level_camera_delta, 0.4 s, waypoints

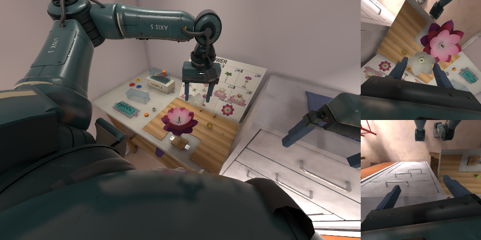R 296 234 118, 0 100 0, -93 0 38, 110. L 63 281 353, 0 100 -1, -99 0 11, 66. Base. Head 34 49. Camera 535, 0 76 65, 100 0 0

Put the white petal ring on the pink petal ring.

R500500500499501500500 L441507498499490500490 B500500500
